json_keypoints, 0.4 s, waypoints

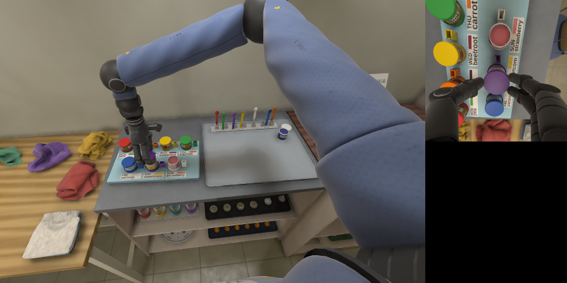R 700 110 109, -1 1 -100, -98 21 1, 48, tips 0 -36 176, 15 34 178, -15 35 178. Base. Head -15 46. Camera 136 -24 720, 67 -18 -72, -26 -97 0
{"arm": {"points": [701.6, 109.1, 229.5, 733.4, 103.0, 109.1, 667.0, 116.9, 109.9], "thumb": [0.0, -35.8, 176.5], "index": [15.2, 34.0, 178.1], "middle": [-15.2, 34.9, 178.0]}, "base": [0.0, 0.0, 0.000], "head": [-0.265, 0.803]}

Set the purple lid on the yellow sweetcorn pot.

{"arm": {"points": [700.2, 108.5, 214.1, 724.8, 103.8, 93.8, 673.0, 114.7, 94.5], "thumb": [0.0, -31.4, 175.5], "index": [15.2, 30.2, 177.3], "middle": [-15.2, 31.9, 177.6]}, "base": [0.0, -0.1, 0.000]}
